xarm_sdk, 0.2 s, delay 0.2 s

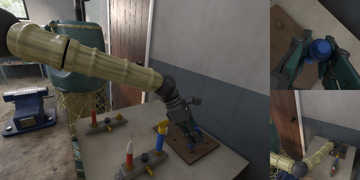R 913 29 82, 62 18 -77, 28 -96 0, 22. Base. Camera 1009 -400 434, -64 64 -41, 69 72 5
arm.set_servo_cartesian([913.3, 29.1, 82.4, 179.9, -39.9, 16.6])
arm.set_gripper_position(168)
base.move(0.0, 0.0, 0.0)

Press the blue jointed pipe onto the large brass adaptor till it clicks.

arm.set_servo_cartesian([841.2, 14.2, 104.1, 179.7, -38.6, 23.2])
arm.set_gripper_position(0)
base.move(0.2, 0.0, 0.0)
